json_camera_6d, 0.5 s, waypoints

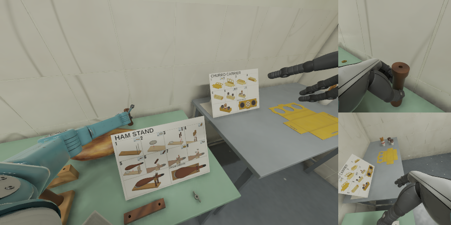R 304 -68 289, -28 11 95, 90 36 23, 96, tips 15 -12 123, 21 106 124, 4 106 125. L -302 32 850, 23 16 96, 94 21 -27, 31, tips 15 -23 125, 21 -68 125, 4 -68 125. Base. Head 26 37. Camera 616, 0 -80 -60
{"right": {"position": [0.304, -0.068, 0.289], "rotation": [0.319, -0.926, 0.204, 0.905, 0.362, 0.226], "gripper": 0.096, "thumb": [0.015, -0.012, 0.123], "index": [0.021, 0.106, 0.124], "middle": [0.004, 0.106, 0.125]}, "left": {"position": [-0.302, 0.032, 0.850], "rotation": [0.241, -0.965, 0.106, 0.942, 0.206, -0.266], "gripper": 0.031, "thumb": [0.015, -0.023, 0.125], "index": [0.021, -0.068, 0.125], "middle": [0.004, -0.068, 0.125]}, "base": [0.000, 0.000, 0.000], "head": [0.450, 0.650]}

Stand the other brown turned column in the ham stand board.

{"right": {"position": [0.304, -0.068, 0.289], "rotation": [0.319, -0.926, 0.204, 0.905, 0.361, 0.226], "gripper": 0.096, "thumb": [0.015, -0.012, 0.123], "index": [0.021, 0.106, 0.124], "middle": [0.004, 0.106, 0.125]}, "left": {"position": [-0.302, 0.032, 0.850], "rotation": [0.241, -0.965, 0.106, 0.942, 0.206, -0.266], "gripper": 0.011, "thumb": [0.016, -0.039, 0.121], "index": [0.021, -0.058, 0.123], "middle": [0.004, -0.062, 0.124]}, "base": [0.000, 0.000, 0.000], "head": [0.449, 0.650]}
